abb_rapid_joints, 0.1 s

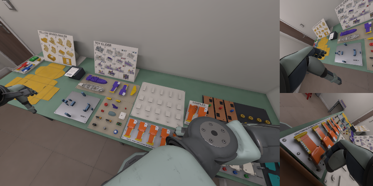R joints 80 124 33 127 10 -4 -152, 128 -333 37, -1 0 -100, 74 67 -1, 0, tips 18 37 68, 15 36 103, 5 36 63, -8 34 56. L joints 157 28 28 113 38 -9 -16, 520 213 389, 0 0 -100, -100 0 0, 81, tips 13 10 103, 18 -89 104, 3 -89 105, -11 -90 102. Torso joints 829. Base. Head -31 54. Camera 114 -37 749, 50 -30 -81, -52 -85 0
T_ROB_R: MoveAbsJ [79.7,123.8,32.9,127.4,10.0,-4.4,-152.5], vmax, fine, tool0;
T_ROB_R: g_MoveTo 0.0;
T_ROB_R: Set_thumb [18.1,36.8,67.8];
T_ROB_R: Set_index [15.3,35.9,103.1];
T_ROB_R: Set_middle [5.1,36.4,62.6];
T_ROB_R: Set_ring [-8.5,34.1,55.8];
T_ROB_L: MoveAbsJ [157.4,27.8,27.7,112.8,38.2,-9.2,-15.9], vmax, fine, tool0;
T_ROB_L: g_MoveTo 80.6;
T_ROB_L: Set_thumb [12.6,10.3,103.3];
T_ROB_L: Set_index [17.8,-89.0,104.3];
T_ROB_L: Set_middle [3.4,-89.5,105.3];
T_ROB_L: Set_ring [-10.6,-90.1,102.1];
Set_torso [828.8];
Set_base [0.0,0.0,0.0];
Set_head [-31.4,54.3];

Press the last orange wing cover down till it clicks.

T_ROB_R: MoveAbsJ [82.5,122.6,29.3,125.1,9.2,-4.1,-153.0], vmax, fine, tool0;
T_ROB_R: Set_thumb [18.4,37.4,68.5];
T_ROB_R: Set_index [14.3,37.9,104.1];
T_ROB_R: Set_middle [5.1,36.1,62.0];
T_ROB_R: Set_ring [-8.4,33.4,56.2];
T_ROB_L: MoveAbsJ [157.4,27.5,27.9,112.7,38.3,-9.4,-15.7], vmax, fine, tool0;
Set_torso [827.7];
Set_base [0.0,-0.1,0.0];
